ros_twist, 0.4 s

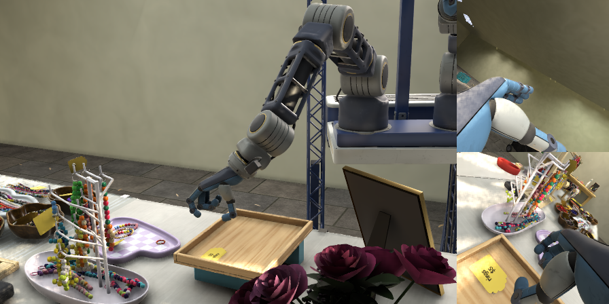R 769 -507 132, 24 -9 -97, -16 -99 5, 29, tips 13 11 91, 13 68 91, 5 36 62, -9 34 56. L 667 -72 581, 53 -84 15, -77 -55 -34, 81, tips 13 10 103, 18 -89 104, 3 -89 105, -11 -90 102. Camera 1799 -338 583, -95 -12 -28, -11 99 -4

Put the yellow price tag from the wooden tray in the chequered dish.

right_twist: {linear: {x: 0.029, y: 0.029, z: 0.003}, angular: {x: 0.00, y: -0.03, z: -0.03}}
right_gripper: {position: 0.029}
right_thumb: {thumb_x: 0.000, thumb_y: 0.000, thumb_z: 0.000}
right_index: {index_x: 0.000, index_y: 0.000, index_z: 0.000}
right_middle: {middle_x: 0.000, middle_y: 0.000, middle_z: 0.000}
right_ring: {ring_x: 0.000, ring_y: 0.000, ring_z: 0.000}
left_twist: {linear: {x: 0.000, y: 0.000, z: 0.000}, angular: {x: 0.00, y: 0.00, z: 0.00}}
left_gripper: {position: 0.081}
left_thumb: {thumb_x: 0.000, thumb_y: 0.000, thumb_z: 0.000}
left_index: {index_x: 0.000, index_y: 0.000, index_z: 0.000}
left_middle: {middle_x: 0.000, middle_y: 0.000, middle_z: 0.000}
left_ring: {ring_x: 0.000, ring_y: 0.000, ring_z: 0.000}
